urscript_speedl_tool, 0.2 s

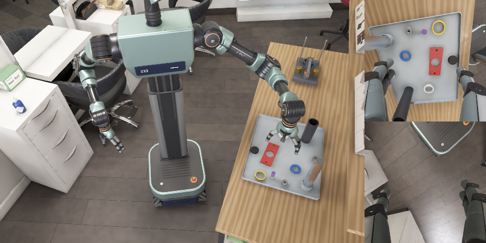R -485 1312 953, 0 100 0, 83 0 -56, 126, tips 0 -75 146, 12 74 147, -12 74 147. L 390 1093 756, 2 100 -2, -85 3 52, 118, tips 0 69 147, 12 -67 148, -12 -67 148. Base. Camera 2129, -5 77 64, 100 6 0

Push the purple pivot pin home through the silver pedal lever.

speedl(in_tool([0.000, 0.000, 0.000, 0.00, 0.00, 0.00]), a=5) # right
rq_move(0) # right
set_thumb([0.000, 0.000, 0.000]) # right
set_index([0.000, 0.000, 0.000]) # right
set_middle([0.000, 0.000, 0.000]) # right
speedl(in_tool([0.000, 0.000, 0.000, 0.00, 0.00, 0.00]), a=5) # left
rq_move(0) # left
set_thumb([0.000, 0.023, -0.005]) # left
set_index([0.000, -0.022, -0.005]) # left
set_middle([0.000, -0.020, -0.005]) # left
set_base([0.000, 0.000, 0.00])
